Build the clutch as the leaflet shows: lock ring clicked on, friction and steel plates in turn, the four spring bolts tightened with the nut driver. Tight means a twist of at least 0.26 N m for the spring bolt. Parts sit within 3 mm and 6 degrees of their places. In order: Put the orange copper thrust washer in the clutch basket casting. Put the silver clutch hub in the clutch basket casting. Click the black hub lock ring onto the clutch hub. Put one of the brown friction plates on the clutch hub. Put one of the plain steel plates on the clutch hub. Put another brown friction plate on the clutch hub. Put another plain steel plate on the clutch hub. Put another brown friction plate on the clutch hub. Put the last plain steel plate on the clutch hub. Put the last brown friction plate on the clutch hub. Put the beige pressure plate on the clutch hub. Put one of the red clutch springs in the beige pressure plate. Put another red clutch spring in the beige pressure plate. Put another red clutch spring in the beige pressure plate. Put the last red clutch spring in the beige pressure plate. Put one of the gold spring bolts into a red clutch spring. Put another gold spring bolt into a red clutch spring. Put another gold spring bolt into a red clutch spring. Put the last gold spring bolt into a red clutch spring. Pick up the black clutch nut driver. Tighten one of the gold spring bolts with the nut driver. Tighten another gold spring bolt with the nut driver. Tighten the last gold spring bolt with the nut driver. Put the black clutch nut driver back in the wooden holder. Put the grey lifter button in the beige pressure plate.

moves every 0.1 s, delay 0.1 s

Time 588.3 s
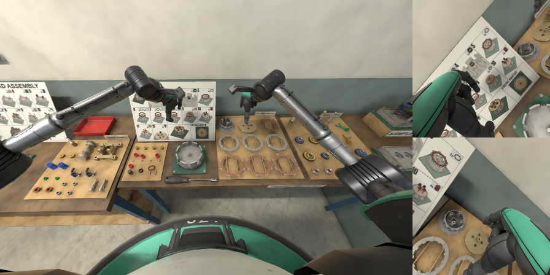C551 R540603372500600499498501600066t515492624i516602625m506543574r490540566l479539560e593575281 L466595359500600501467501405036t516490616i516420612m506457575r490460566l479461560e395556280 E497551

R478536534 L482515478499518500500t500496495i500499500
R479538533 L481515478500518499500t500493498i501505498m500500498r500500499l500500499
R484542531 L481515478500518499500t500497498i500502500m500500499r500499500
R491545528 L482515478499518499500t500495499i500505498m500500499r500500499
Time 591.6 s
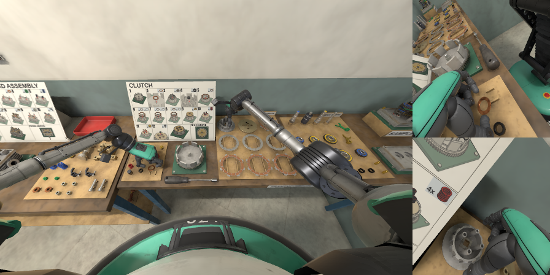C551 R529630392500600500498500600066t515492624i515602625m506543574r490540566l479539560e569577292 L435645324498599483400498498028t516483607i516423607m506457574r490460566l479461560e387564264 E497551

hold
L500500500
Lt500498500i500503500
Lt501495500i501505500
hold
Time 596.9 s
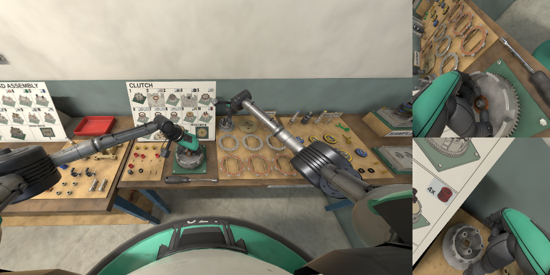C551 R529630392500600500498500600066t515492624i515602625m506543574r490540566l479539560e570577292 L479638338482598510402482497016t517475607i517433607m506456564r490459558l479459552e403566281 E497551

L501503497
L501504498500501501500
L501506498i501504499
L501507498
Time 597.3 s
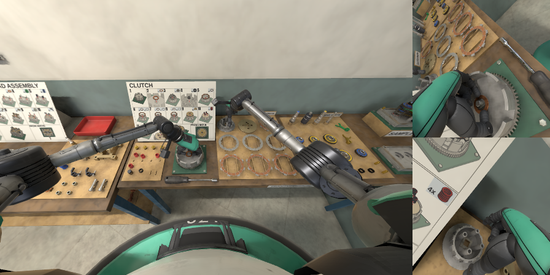C551 R529630392500600500498500600066t515492624i515602625m506543574r490540566l479539560e570577292 L479638339483598511402483497016t517475607i517433608m506456564r490458558l479459552e403566281 E497551

L501508498
hold
L501507497
hold
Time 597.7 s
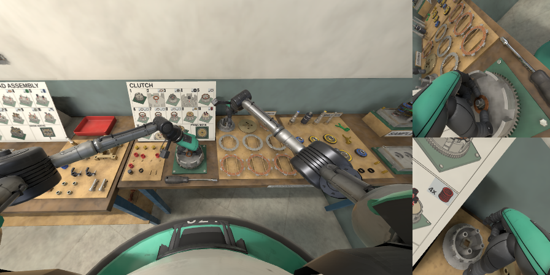C551 R529630392500600500498500600066t515492624i515602625m506543574r490540566l479539560e570577292 L479639339484598511401484497016t518475607i517433608m506456564r490458558l479459552e403567281 E497551

hold
Lt499499499i500502500
Lt500499500i500501500
Lt500501500i500499500
Lt500502500i500498500
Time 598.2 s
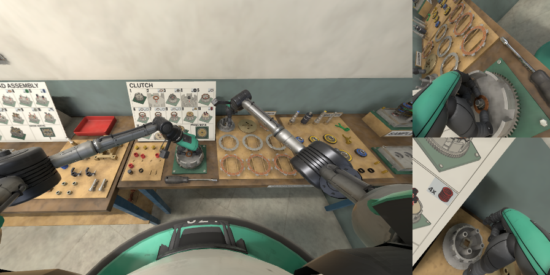C551 R529630392500600500498500600066t515492624i515602625m506543574r490540566l479539560e570577292 L479639339484598511401485496016t517475607i517433608m506456564r490458558l479459552e403567281 E497551

Lt500504500i500495500
Lt500504500i499493500
Lt499505500i498488500m500501504r500501502l500501502
Li498486500m500500506r500502503l501502503
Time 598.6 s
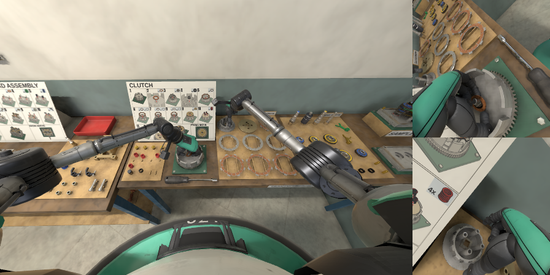C551 R529630392500600500498500600066t515492624i515602625m506543574r490540566l479539560e570577292 L478640338482598510402483497017t517478607i518434607m506456564r490458558l479459552e404567280 E497551

Lt499506500i498485501m500501507r501503504l500501505
Li498484501m500500506r500502504l500501504
Lt500507500i498483501m500501504r500500502l500500503
Lt500508500i498482501m500501505r500500502
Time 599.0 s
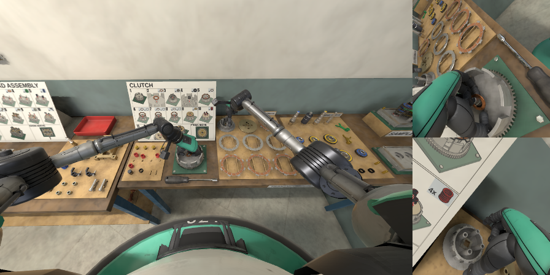C551 R529630392500600500498500600066t515492624i515602625m506543574r490540566l479539560e570577292 L478640339482598510402482497018t516477606i517431606m506457570r490461563l478461558e404567280 E497551

Lt500509500i498481501m500500505r500500502l501500502
Lt500510500i498480501r500500502
L507493496t499512500i497480500m500499505
L507481496i498480500m500498504r500499501
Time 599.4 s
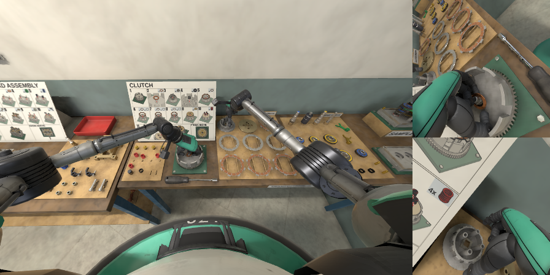C551 R529630392500600499498501600066t515492624i515602625m506543574r490540566l479539560e570577292 L477640339482598510402482496020t518477606i516426607m506457574r490461565l479461559e404567280 E497551

L508469495t498514500i498482500r500499501
L501466497t499504499i500499500m500500499
L499475499t500493499i502515500m500500497l500500499
L499488501t500482497i503526496r500500497l500500498
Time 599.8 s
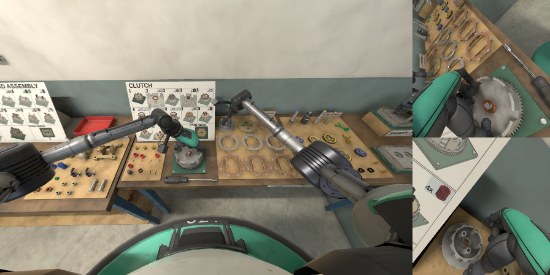C551 R529630392500600500498500600066t515492624i515602625m506543574r490540566l479539560e569577293 L478629338482598511402482497039t516488608i515411607m506456576r490460566l479461560e401564282 E497551

Lt500497499i501509500m500500499r500500501l500501500
Lt500496499i500505500m500500499r499500500l501500500
Lt500506500i499495502m500500501r500500502l500500501
Lt500503500
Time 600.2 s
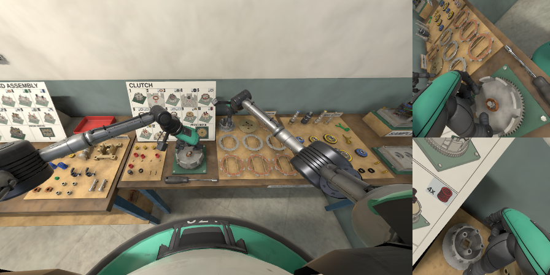C551 R529630392500600499498501600066t515492624i515602625m506543574r490540566l479539560e569577292 L479627338481598510402482497022t516479606i517427607m506456574r490460566l479461559e401562281 E497551

Lm500500501
L500500499
hold
hold
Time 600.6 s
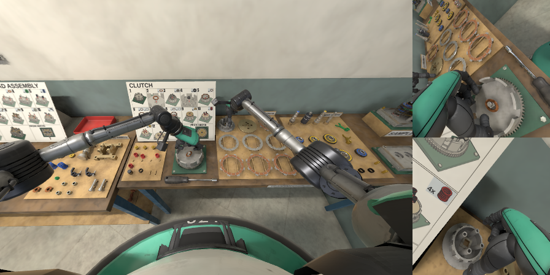C551 R529630392500600500498500600066t515492624i515602625m506543574r490540566l479539560e569577292 L479627338481598511402482497026t516482606i516425607m506456575r490460566l479461559e401562282 E497551

hold
L501501499500493498500t500498500i500502500
L501502500500486497500t501496500i501505500
L501502500499483496500t501496500e494500495
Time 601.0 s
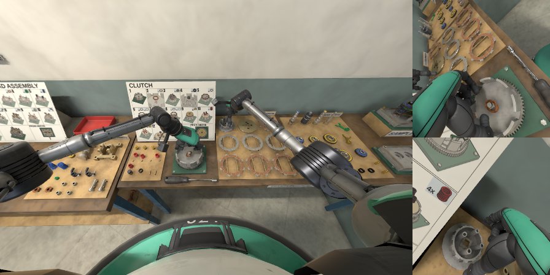C551 R529630392500600500498500600066t515492624i515602625m506543574r490540566l479539560e569577292 L479628338482598509402483491025t516481606i516426607m506456575r490460566l479461559e400563281 E497551

L502502500500483496500t501497500i501505500
L501503501500483496500t500498500i500504500
L502502500500484496500i500504500
L502502500500484496500t500497500i500504500
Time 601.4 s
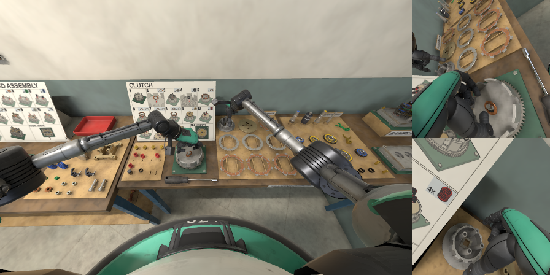C551 R529630392500600500498500600066t515492624i515602625m506543574r490540566l479539560e569577292 L480629338487599505406489466018t517477606i517432607m506456575r490460566l479461559e398563278 E497551

L502502500500483496500t501496500i501504500
L501503500500483496500t501496500i501504500
L501503500500483496500t501496500i501504500
L501503500500483496500t500497500i500504501
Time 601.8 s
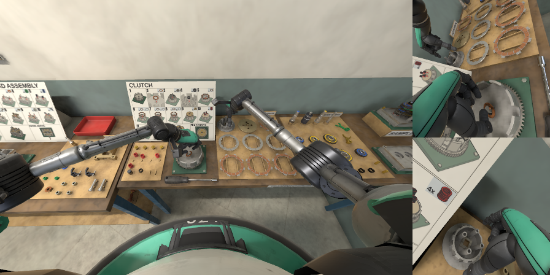C551 R529630392500600500498500600066t515492624i515602625m506543574r490540566l479539560e569577292 L481630338493600502419495442011t518473606i518437607m506456575r490460566l479461559e397567274 E497551

L502502500500483496500t500497500i500504501
L502502500500484496500t500497500i500505500
L502502500500485496500t500496500i500505500
L501502500500490498500t500496500i501505500
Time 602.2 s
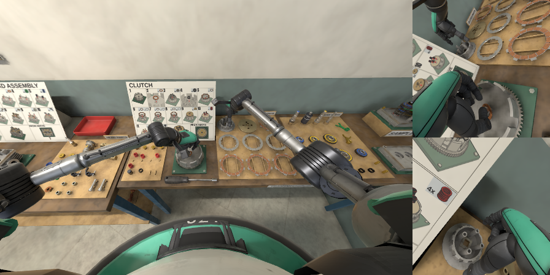C551 R529630392500600500498500600066t515492624i515602625m506543574r490540566l479539560e569577292 L481631338498600500433499426005t517469606i518442608m506456575r490460566l479461559e397569272 E497551

Lt500496500i501505500
L500504500t500496500i501505500
L500508500
L500511500t500497500
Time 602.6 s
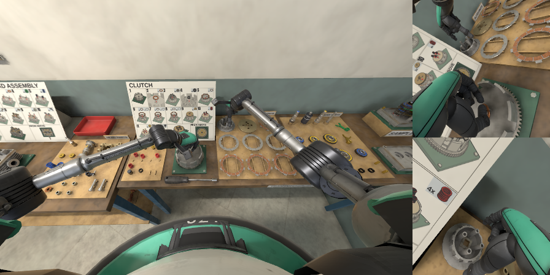C551 R529630392500600500498500600066t515492624i515602625m506543574r490540566l479539560e569577292 L482632338499600500437500422000t518464607i519447608m506456575r490460566l479461559e397571271 E497551

L500510499t500497500
L500507499t500497500
L500503500t500495499i500501499
L500501500t500495499
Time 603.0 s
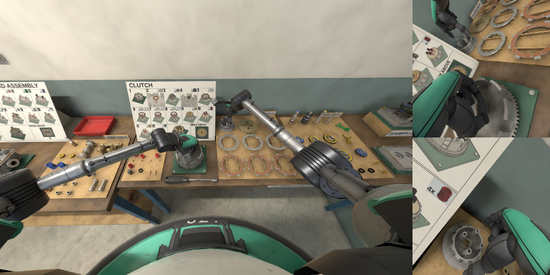C551 R529630392500600500498500600066t515492624i515602625m506543574r490540566l479539560e569577292 L482636338499600500437500422000t518461607i519448608m506456575r490460566l479461559e398573270 E497551

L500501500t501494496i501506496m500500499r500500499l500500499
Lt502487491i503514490m500500497r500500497l501500498
L501501500t503480485i504520484l501500497
L501501499t504478483i505520483m500500497r500500497
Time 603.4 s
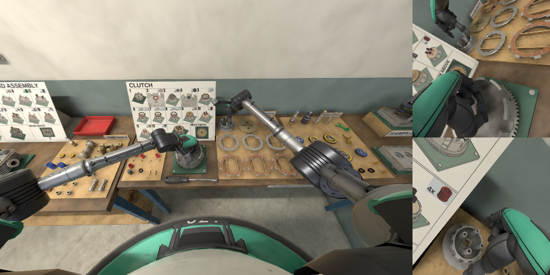C551 R529630392500600500498500600066t515492624i515602625m506543574r490540566l479539560e569577292 L482636338499600500437500422000t517459606i520450607m506456573r490460564l479461558e398573270 E497551

L501501499m500500497r500500497l501500497
L500501500m500500497r500500497
L500502500m500500497r500500497l500499498
Lm500500497r500500497l500500498
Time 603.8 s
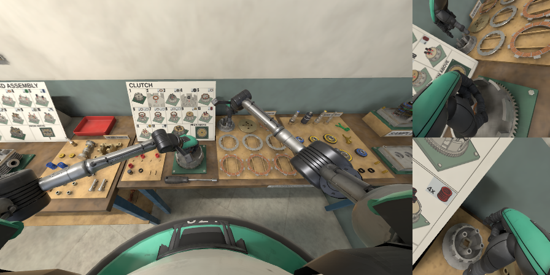C551 R529630392500600500498500600066t515492624i515602625m506543574r490540566l479539560e569577292 L482637338499600500437500422000t517459606i519450607m506456569r490460561l479461555e398573270 E497551

L501502500m500500497l500500498
L501502500m500500497r500499497l500499498
Lm500500497
L500503500m500500497l500499499
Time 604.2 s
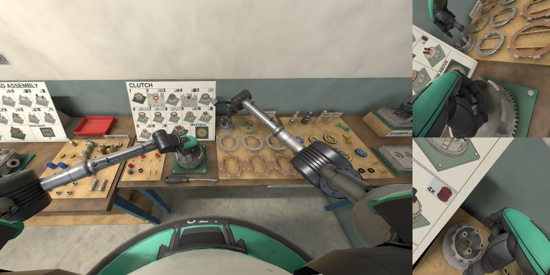C551 R529630392500600500498500600066t515492624i515602625m506543574r490540566l479539560e569577292 L483638338499600500437500422000t517459606i519450607m507456566r491460558l479460552e399573270 E497551

L500504500m500499498r499499499l500499499
Lr499499499
Lm500499499r499499499l500499499
Lr500498499
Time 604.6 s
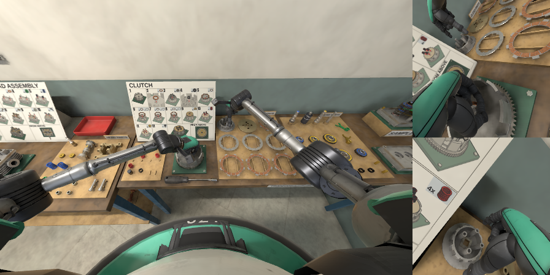C551 R529630392500600500498500600066t515492624i515602625m506543574r490540566l479539560e569577292 L483638338500600500437500422000t517459606i519450607m507455563r490459557l478459551e399574271 E497551

hold
hold
L498494501
L497486501t504479484i505520484
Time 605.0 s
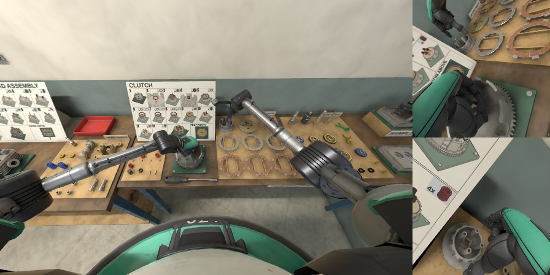C551 R529630392500600500498500600066t515492624i515602625m506543574r490540566l479539560e569577292 L483638338499600500437500422000t517459606i519450607m507455563r490457556l478458551e399574271 E497551

L496478501t503487491i503511491m500500502r500501502l500501501
L495474501t500504499i499492499m500502506r500501504l501502506
L496482501t499519500i497479500m500503508r500503507l501502505
Lt499521501i497478501m500501508r500502508l501501507
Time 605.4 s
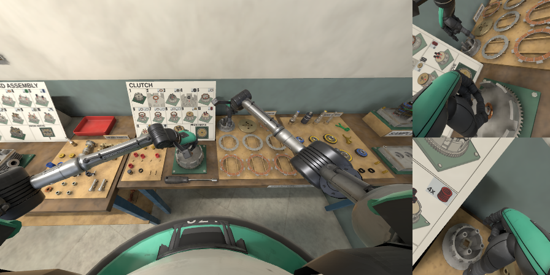C551 R529630392500600500498500600066t515492624i515602625m506543574r490540566l479539560e569577292 L481629338499600501437500422000t517460605i519447606m507456566r490458559l479460554e397571270 E497551

Li498483501
L500500500t500508500m500499504r500500502
Lt500503500r500500501l500500501
Lr500500501
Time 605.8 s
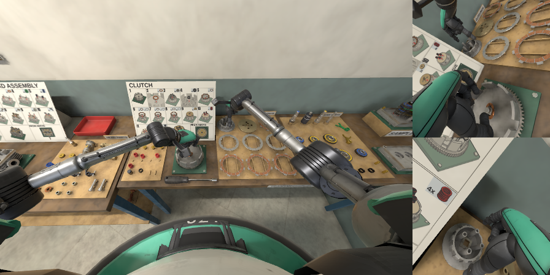C551 R529630392500600500498500600066t515492624i515602625m506543574r490540566l479539560e569577292 L481629338499600500437500422024t517480606i517426607m507456573r490460565l479461559e396570271 E497551

L500500499500504500500t500496500i500505500e498495502
L499502498501512499500e496491503
L499503497501517499500
L499504497500519499500t500497500i500505500
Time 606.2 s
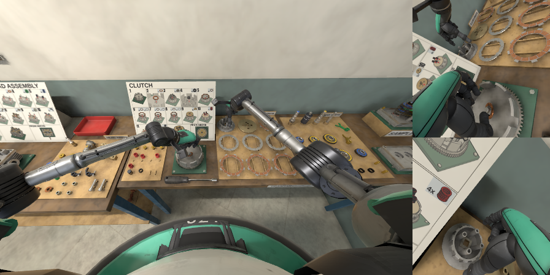C551 R529630392500600500498500600066t515492624i515602625m506543574r490540566l479539560e569577292 L481630337500600501427501432018t517477606i517430607m507456574r490460566l479461559e395568271 E497551

R500500500 L499503497500520500500
L499503497500520500500t501498500i501505500
L499502497500515499500t501498500i501505500
L500501498500507499500t501497500
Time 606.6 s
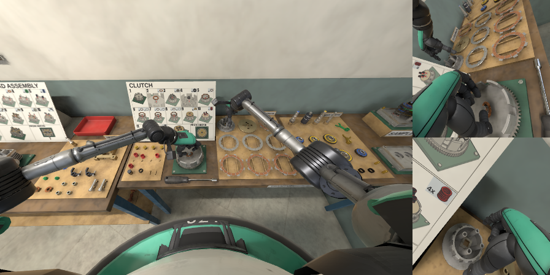C551 R529630392500600500498500600066t515492624i515602625m506543574r490540566l479539560e569577292 L480631336500600501412501452014t517475606i518435607m507456574r490460566l479461559e395565273 E497551

L500503500t500497500i500504500
L500507500t500496500i500504500
L500510500t500496500i500504500
L500510500t500496500i500505500
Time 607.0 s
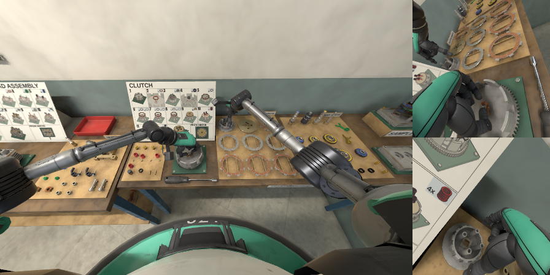C551 R529630392500600500498500600066t515492624i515602625m506543574r490540566l479539560e569577292 L480633336501600501411501455007t517471606i518440608m507456574r490460566l479461559e395566273 E497551

L500508500t500496500i500505500
L500504500t500496500i500505500
L500502499t500496500i501505500
Lt500497500
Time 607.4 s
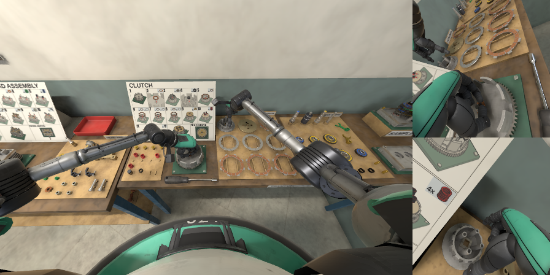C551 R529630392500600500498500600066t515492624i515602625m506543574r490540566l479539560e569577292 L480636336501600501411501455000t517466607i519446608m507456574r490460566l479461559e396567273 E497551

L500501499t500497500i500503500
Lt500497500
L500501499t500496500i500501500
L500501499t500495500
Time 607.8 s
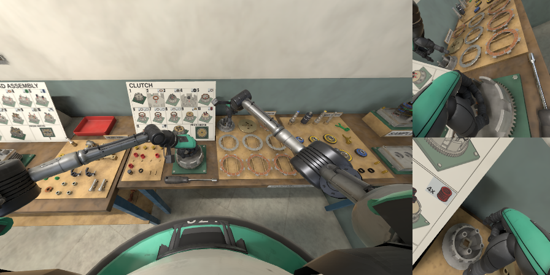C551 R529630392500600500498500600066t515492624i515602625m506543574r490540566l479539560e569577292 L480637336501600501411501455000t517462607i519449608m507456574r490460566l479461559e396567273 E497551

L500502499t500495500
Lt501495496i501506496m500500499r500500499l500500499
L501501500t502487491i503513491m500500497r500500497l500500498
L501501500t503483488i504517488l501500497
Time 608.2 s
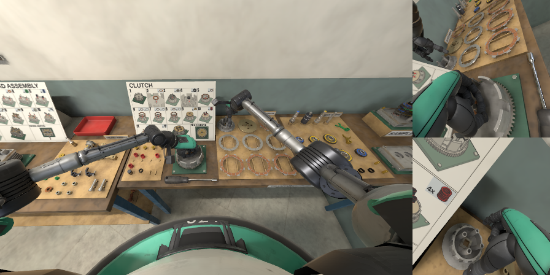C551 R529630392500600500498500600066t515492624i515602625m506543574r490540566l479539560e569577292 L480637336501600501411501455000t517459607i519449608m507456574r490460566l479461559e396567273 E497551

L500502499t503481487i504517487m500500497r500500497
L500502499t504480485i505519485m500500497r500500497l501499498
L500503499i504518485m500500497r500500497l500500498
Lt504479485m500500497r500500497l500500498
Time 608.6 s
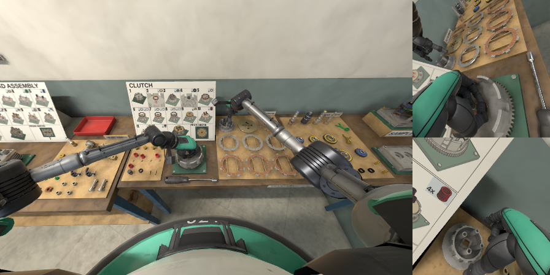C551 R529630392500600500498500600066t515492624i515602625m506543574r490540566l479539560e569577292 L481638335501600501411501455000t518459606i519450607m507456569r490460561l479460556e396568273 E497551

L500502499t504477483i505520483m500500497r500500497l500500498
Lm500500497l500499498
Lt504479484i505519484m500500497r500499498l500499498
Lm500500497r500499498l500499498
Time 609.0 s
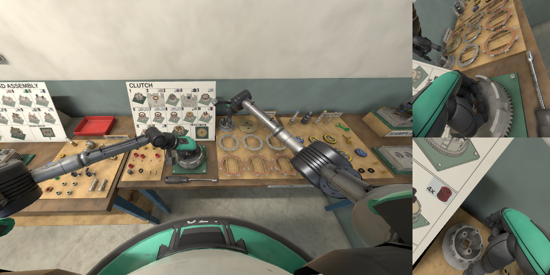C551 R529630392500600500498500600066t515492624i515602625m506543574r490540566l479539560e569577292 L481639335501600501411501455000t518459606i519450607m507456566r490460559l479460553e396568273 E497551

Lm500499498
Li505519484r499499499l500499499
hold
L500500501r499498499
hold
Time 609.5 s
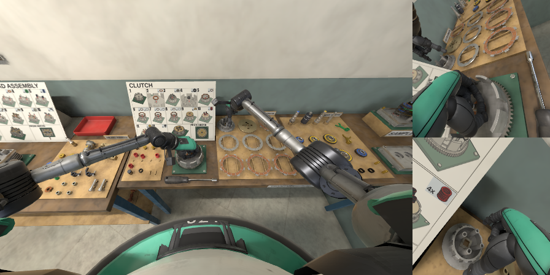C551 R529630392500600500498500600066t515492624i515602625m506543574r490540566l479539560e569577292 L481639335501600501411501455000t517459606i519450607m507455564r490459557l478458552e396568273 E497551

hold
L500499500
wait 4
L500493500
L500485500
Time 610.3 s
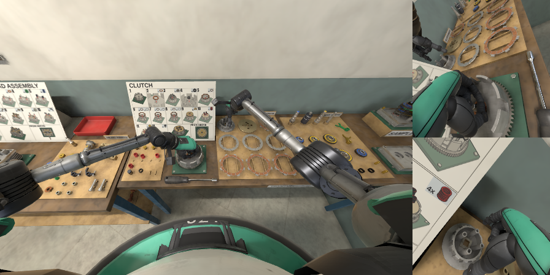C551 R529630392500600500498500600066t515492624i515602625m506543574r490540566l479539560e569577292 L481639336501600501411501455000t517459606i519450607m507455564r490457556l478458551e396568273 E497551

L499477502t502488491i502510491m500500502r500500502l501501501
L497474504t500505499i499491499m500503504r500501504l500501503
L498482504t499520500i497479500m499503509r500501506l500502504
Lt499522501i497478501m499501509r500501504
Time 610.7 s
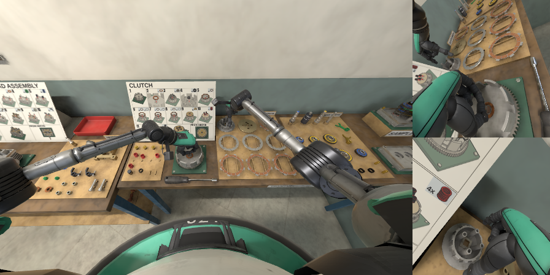C551 R529630392500600500498500600066t515492624i515602625m506543574r490540566l479539560e569577292 L480630336501600501411501455000t518459605i520449606m507456565r490458558l478459553e394565273 E497551

Lt499515500i497483501
Lt499507500i499493500r500500502l501500502
Lm500499501
R500501500 L499497499r500500502
